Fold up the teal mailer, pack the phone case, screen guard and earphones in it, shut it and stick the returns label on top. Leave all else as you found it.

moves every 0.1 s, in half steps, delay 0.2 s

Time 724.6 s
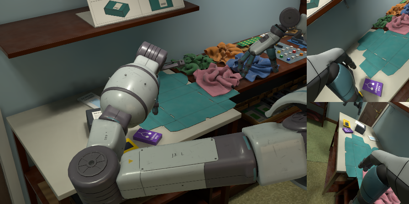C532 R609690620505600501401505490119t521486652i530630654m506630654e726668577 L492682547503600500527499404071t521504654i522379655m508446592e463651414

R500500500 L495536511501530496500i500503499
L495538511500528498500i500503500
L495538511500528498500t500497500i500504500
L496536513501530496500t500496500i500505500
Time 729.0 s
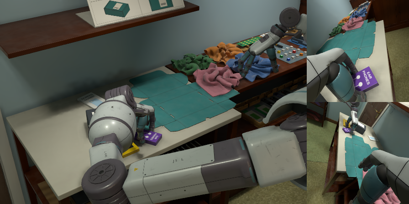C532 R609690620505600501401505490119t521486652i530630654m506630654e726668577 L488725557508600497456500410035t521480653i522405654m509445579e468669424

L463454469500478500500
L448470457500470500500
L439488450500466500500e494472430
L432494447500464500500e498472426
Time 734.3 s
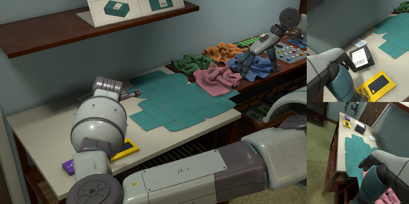C532 R609690620506600501401506490119t521486652i530630654m506630654e726668577 L458699533505600503538500407052t521491653i521393654m509445593e466651393

L535504534498530502500t500504500i500496500
L537504531498530500500t500501500i500499500
L537504531498532500500t500504500i500496500
L535504532498532502500t500501500i500499500
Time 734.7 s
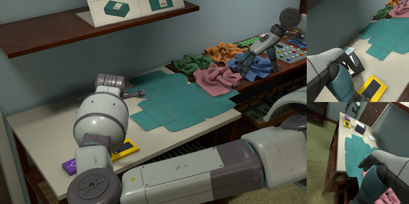C532 R609690620506600501401506490119t521486652i530630654m506630654e726668577 L465700539503600500518500402055t521493653i521391654m509445593e465654399

L535504534498532502500t500505500i500496500
L535506532498530502500t500502500i500499500e498508545
L537506531498530502500t500505500i500496500e498504547
L537504531498532502500t500501500i500498500
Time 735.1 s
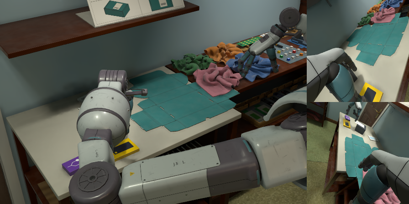C532 R609690620506600501401506490119t521486652i530630654m506630654e726668577 L472701546502600498494498400059t521496653i521388655m509445593e465657408

L537502531498532500500t500504500i500495500
L535504532496530501500t500501500i500498500
L535504534496530503500t500505500i500496500
L534504530498530502500t500507500i500494500
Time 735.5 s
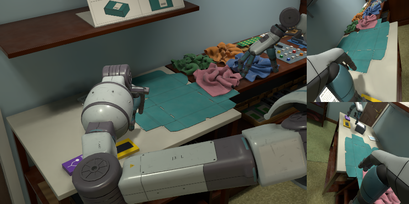C532 R609690620506600501401506490119t521486652i530630654m506630654e726668577 L480702552500600497471497404065t521500653i521384655m509445593e465658418

L523502517500518502500t500510499i500491499
L507500505500506500500t501509498i501491498
hold
hold
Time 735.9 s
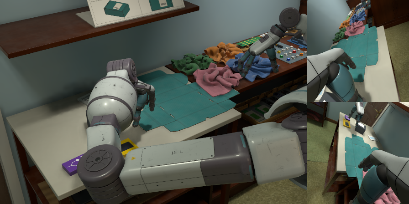C532 R609690620505600501401506490119t521486652i530630654m506630654e726668577 L487703558497600496453495412080t521510653i521374654m509445593e466661428

Lt500501500
Lt504498501i500496498m500500501
Lt534478503i502485494m499498518
Lt567441491i508464480m497469553
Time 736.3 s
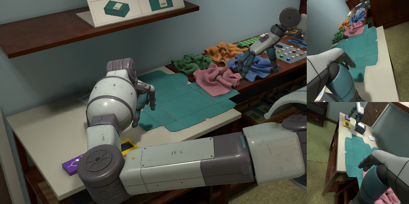C532 R609690620505600501401505490119t521486652i530630654m506630654e726668577 L487703558497600495452495412085t522514652i522372653m509445593e466661428

Lt570407467i511457472m496407556
Lt533390445i511465473m499370514
Lt490410448i509477478m501394481
Li505490489
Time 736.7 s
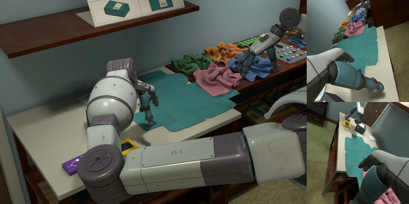C532 R609690620505600501401505490119t521486652i530630654m506630654e726668577 L487703558497600495452495412063t586464645i529344640m506417646e466661428

Li503495494m500487488
Lt488493497i501497496m500497496
Rt504502501i500502499
Rt538525503i501512495m500509499 Lt496498499
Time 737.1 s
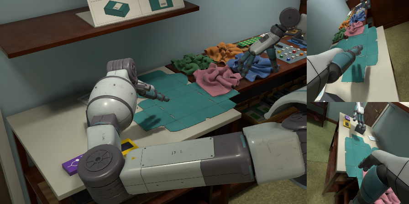C532 R609690620505600501401505490119t521486652i530630654m506630654e726668577 L487703558497600495452495412035t578375593i537327625m506311627e466661428

Rt569562489i504530484m500522495 Li501496495
Rt570596464i506538474m500540487
Rt528610444i507535471m501547476
Rt486588449i504521480m501532481 Li500496495
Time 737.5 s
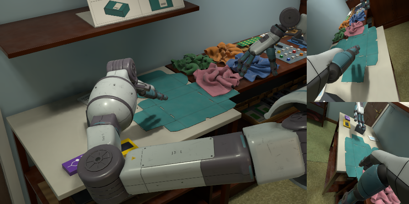C532 R609690620505600501401505490105t575522651i532649644m506645652e726668577 L487703558497600495452495412034t572372592i537326624m506310626e466661428

Rt471550470i502511488m500515487
Rt484517490m500508492
Rt490506497i501504495 Li500498497
R489516506m500504496 L499512506
